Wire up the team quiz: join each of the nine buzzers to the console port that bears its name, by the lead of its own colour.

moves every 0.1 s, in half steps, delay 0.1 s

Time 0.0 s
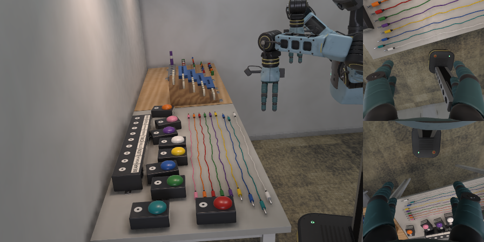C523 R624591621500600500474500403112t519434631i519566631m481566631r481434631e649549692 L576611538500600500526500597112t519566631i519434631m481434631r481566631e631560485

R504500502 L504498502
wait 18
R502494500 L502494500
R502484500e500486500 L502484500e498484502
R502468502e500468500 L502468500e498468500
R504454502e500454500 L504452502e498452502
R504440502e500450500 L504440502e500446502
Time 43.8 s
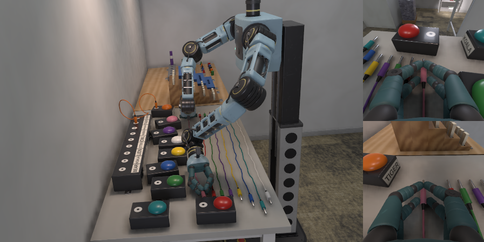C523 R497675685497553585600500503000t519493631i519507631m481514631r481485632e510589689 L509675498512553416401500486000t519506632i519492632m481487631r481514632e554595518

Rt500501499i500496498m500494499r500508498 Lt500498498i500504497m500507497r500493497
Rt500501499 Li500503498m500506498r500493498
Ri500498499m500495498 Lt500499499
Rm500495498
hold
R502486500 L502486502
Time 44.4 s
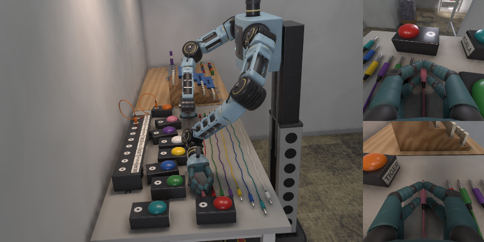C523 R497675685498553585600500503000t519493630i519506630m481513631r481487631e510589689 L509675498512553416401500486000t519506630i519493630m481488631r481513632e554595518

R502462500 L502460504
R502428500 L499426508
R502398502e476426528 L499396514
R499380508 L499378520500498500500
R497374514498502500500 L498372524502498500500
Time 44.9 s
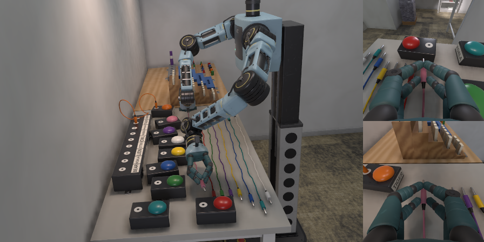C523 R497661685497553585600500503000t519493630i519506630m481513631r481487631e507581693 L509661499512553416401500486000t519506630i519493630m481487631r481513632e556589514

R495374520496504502500 L496372530504496502500
R490374527492506505500e500398558 L493374538508496505500e507472490
R488384533487508507500e508394557 L489384545512494507500e495448488
R487402535485510509500e518408557 L489402549516494507500e478432492
R485416535485512509500e524428562 L489414549515492509500e468422496
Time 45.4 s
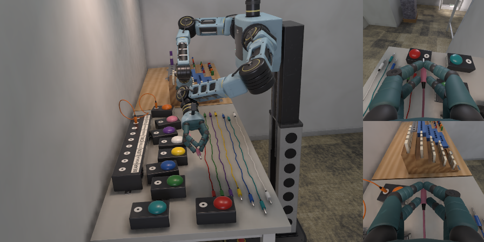C523 R495634690498559581600504500000t519493630i519506630m481513631r481487631e506559705 L507634508512559420401498484000t519506630i519493630m481487631r481513632e559578509

R481424541481514511500 L486420559519490509500e468428500
R473422546477516512500 L481420575525488512500
R465428548471518514500 L473424592529488514500
R459438543469518516500 L470434606531488516500
R453452535469518518500 L466448614533488518500e444462526
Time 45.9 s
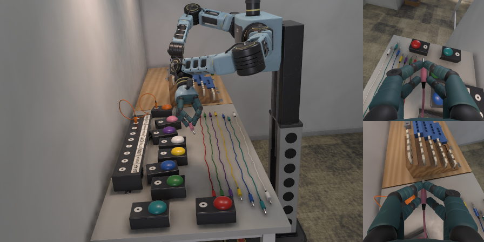C523 R489617698500573568598512486000t519493630i519506630m481513631r481487631e514544723 L502617524510574433403492476000t519506630i519493630m481487631r481513632e553563509

R450464523469518520500 L464460618533486518500e442468526
R447472512469520518500 L461472620533486516500e435474536
R446480500469518518500 L461480622533488516500
R445486490469518518500 L459486621533488516500
R443492482469518518500 L461490622533488516500
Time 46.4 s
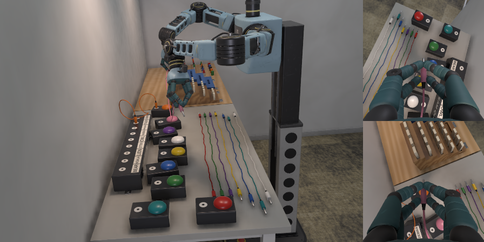C523 R477610702498588548593520468000t519493630i519506630m481513631r481487631e523543734 L493610551505589454408487464000t519506630i519493630m481487631r481513632e539557515

R444496476469518518500 L461496622533488516500
R444500472469516518500 L461502624533488516500
R444504466469516518500 L461506624533488516500e451498545
R443508462469516518500 L461510622533490516500
R443512456469518518500 L461512622533490518500
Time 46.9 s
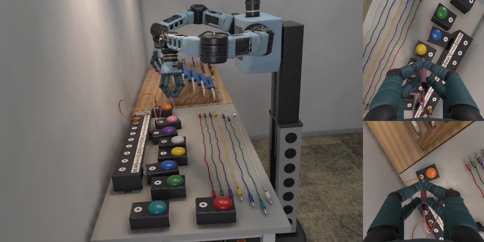C523 R463610695491596526584521450000t519493630i519506630m481513631r481487631e522545735 L484610579497597477413486453000t519506630i519493630m481487631r481513632e527556525

R445514452469518518500 L461516622533490518500
R448518448469518518500 L463520622535488518500
R448522446469518518500 L463524620535488518500
R450524444469518520500 L465528620535488518500
R450528440467518520500 L467534620535488518500e472530550
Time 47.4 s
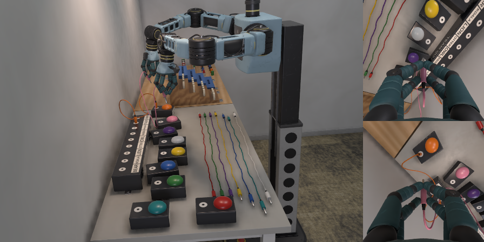C523 R449614684480598504573517434000t519493630i519506630m481513631r481487631e518549732 L475614607485599500419488442000t519506630i519493630m481487631r481513632e518560537

R456532437465518520500 L470540616537488519500e477532546
R460538435465520520500 L472546612537488521500
R466546435465520520500 L476556607537488521500
R473556434464520522500 L481568601537486521500
R480570436467518520500 L486582589535488518500
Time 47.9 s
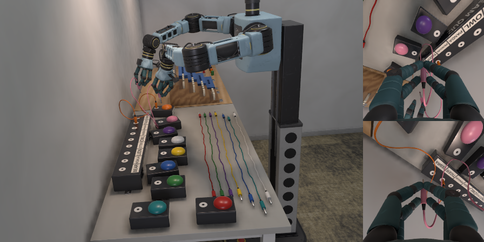C523 R438622670465592483560508420000t519493630i519506630m481513631r481487631e515556729 L468625633470593524427494432000t519506630i519493630m481487631r481513632e512568548

R488584441473514516500 L489596577529490516500
R495592454481508511500e486548473 L494604556519494511500
R500594466 L497602536
R503580480 L501584518
R507556490 L503556508e505526516
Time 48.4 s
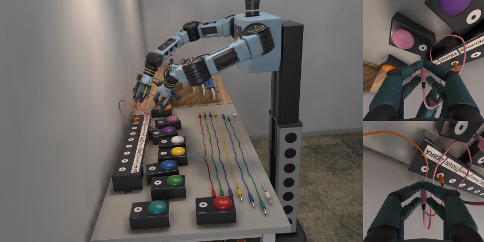C523 R435641659455585472552500415000t519493630i519506630m481513631r481487631e512566724 L465647648461585536431499428000t519506630i519493630m481487631r481513632e512583557

R506532494500500500500 L504532502e501510508
R506516498 L502514500
L502506498
hold
hold
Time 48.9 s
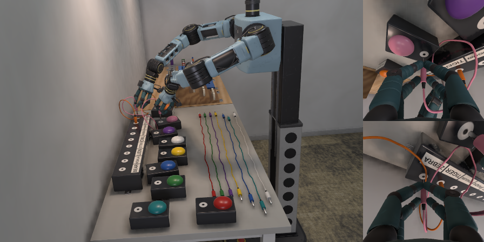C523 R435648658455585472552499415000t519493630i519506630m481513631r481487631e512571722 L465653648461585536431499428000t519506630i519493630m481487631r481513632e513586559

hold
hold
R502498498
R502498496
R504496494 L504500496
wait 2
L502498498
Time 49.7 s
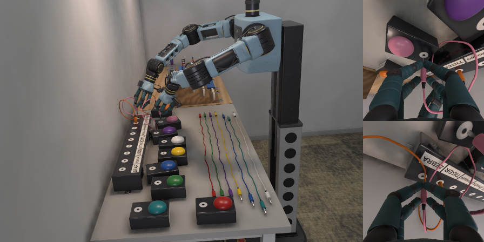C523 R435647658455585472552499415000t519493630i519506630m481513631r481487631e512570722 L465653648461585536431499428000t519506630i519493630m481487631r481513632e513586559

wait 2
R500504502498500506500
R500510504495500510500
R502516504495500510500
R504518502
R506514496
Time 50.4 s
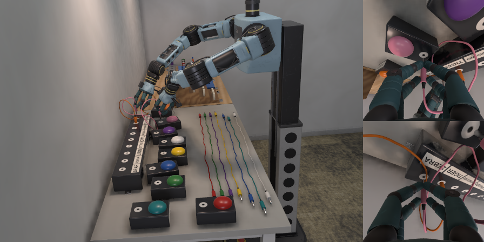C523 R435649658451582470552500415000t519493630i519506630m481513631r481487631e512572723 L465653648461585536431499428000t519506630i519493630m481487631r481513632e513586559

R507506492
R509500487
R513498483
R516498479
R518498477
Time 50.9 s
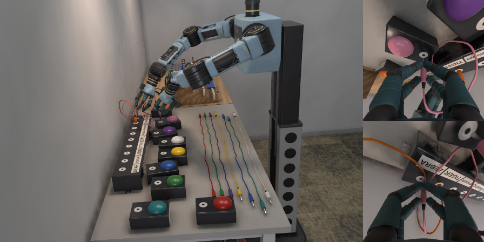C523 R436651656451582470552500415000t519493630i519506630m481513631r481487631e512573722 L465653648461585536431499428000t519506630i519493630m481487631r481513632e513586559

hold
R504496494t500503499i500495498m500492497r500508497
R495490510t500505498i500492496m500489496r500511495
R491486519
R488486523i500493497r500511496
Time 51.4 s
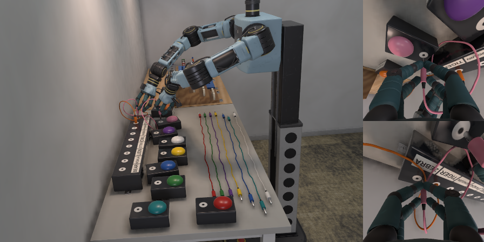C523 R437650655451582470552500415000t519494630i519506630m481513631r481488631e512573722 L465653648461585536431499428000t519506630i519493630m481487631r481513632e513586559

R491488519e500488502
R495492512
Rt500502500i500497499m500493498r500507498
R502498500500500500500t500501500i500498499m500494498r500506498
Rm500494498r500506498
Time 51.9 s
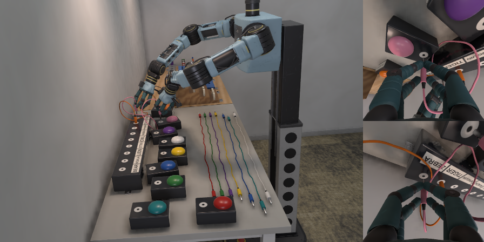C523 R435648658451582470552500415000t519493630i519506630m481513631r481488631e513571723 L465653648461585536431499428000t519506630i519493630m481487631r481513632e513586559

Rt500501499i500498499m500494498
Ri500497499
hold
R504502498 L502504498
R502506496 L500508498
R502510496 L500512498
R502510496 L500512498
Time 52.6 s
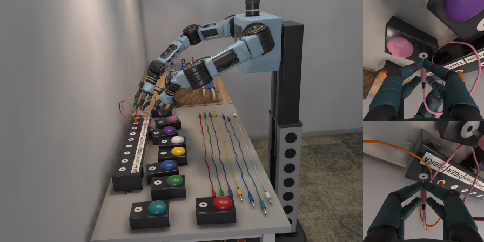C523 R435649658451582470552500415000t519493630i519506630m481513631r481487631e512571723 L465654648461585536431499428000t519506630i519493630m481487631r481513632e513586559

R502510498 L502512498
R502510500 L502512500
R502512500 L502512500
R504512500 L502512500
R504512498 L502512498
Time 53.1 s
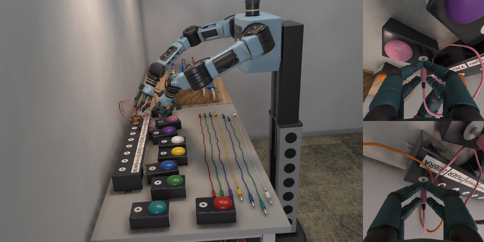C523 R435652658451582470552500415000t519493630i519506630m481513631r481487631e512573722 L465657648461585536431499428000t519506630i519493630m481487631r481513632e514588560

R504508498t500501500i500498499m500495498r500505498 L504508498t500499500i500502499m500506498r500494498
R502504498t500497500i500503500m500498499r500501499 L504504498t500503500i500497500m500502499r500498498
Rt500492501i500509501m500503500r500497500 Lt500509500i500492500m500497499r500502499
Rt500490501i500511501m500504500r500495500 Lt500510501i500490501m500495500r500504500
Rm500504500 Lm500495500r500504500
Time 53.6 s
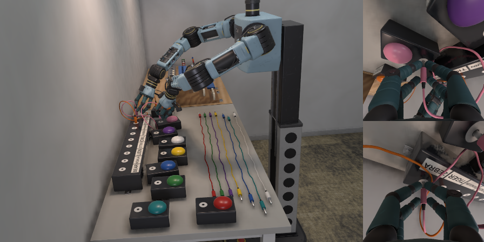C523 R435654658451582470552500415007t519488631i519511631m481515631r481486631e512574721 L465659648461585536431499428007t519512631i519489630m481486631r481515631e514589560

Lm500497500
Lr500501500
hold
R502496498 L502496500
R502492498 L500494500
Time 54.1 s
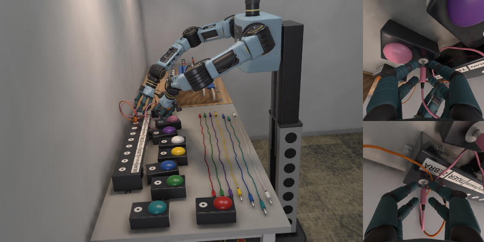C523 R435654658451582470552500415019t519482631i519518631m481518631r481482632e512574721 L465659648461585536431499428018t519517632i519483631m481482631r481518631e514589560

R500488498 L500490502
R500486498 L498488502
R498486496 L498486502
R498486496 L498486502
R498488496 L498486502
